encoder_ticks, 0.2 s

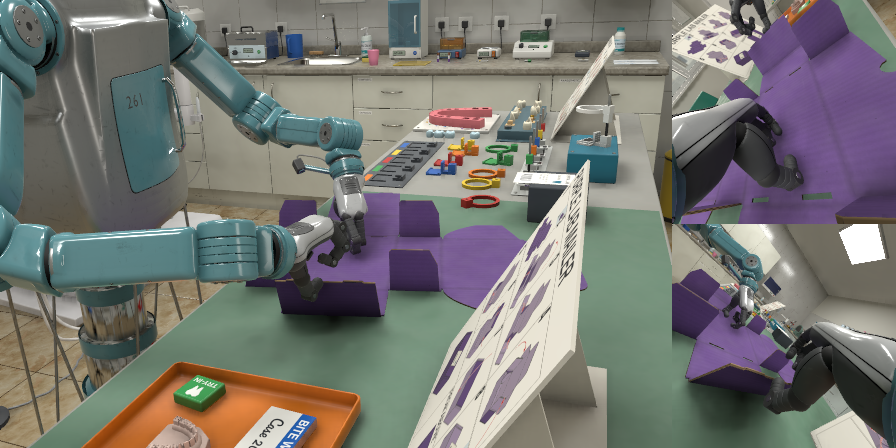R joints 16 43 -16 91 109 -51 -73, 481 -228 921, 28 48 -83, 41 73 55, 23, tips 18 21 105, 16 74 107, 6 44 74. L joints 39 24 -51 89 56 -60 -27, 463 55 839, 1 -1 -100, -38 92 -1, 23, tips 16 -20 107, 16 -73 107, 6 -44 74. Torso joints 360. Base. Camera 641 -1048 1300, -17 92 -34, 99 16 -5
2231,2541,1866,3079,3286,1464,1212,23,18,21,105,16,74,107,6,44,74,2488,2318,1471,3061,2679,1365,1746,23,16,-20,107,16,-73,107,6,-44,74,360,0,0,2048

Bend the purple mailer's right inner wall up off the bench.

2232,2536,1865,3076,3286,1465,1210,24,18,20,107,16,74,107,6,44,74,2486,2313,1466,3045,2677,1369,1740,27,17,-20,108,15,-81,110,6,-44,75,359,0,0,2048
